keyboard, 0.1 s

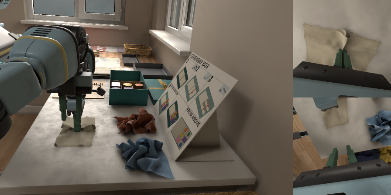R -186 302 621, 0 100 0, 99 0 14, 28. L -216 430 788, 1 100 0, 14 0 -99, 3. Base. Camera 444, 3 35 94, 100 -7 0

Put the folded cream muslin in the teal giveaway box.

L> r3
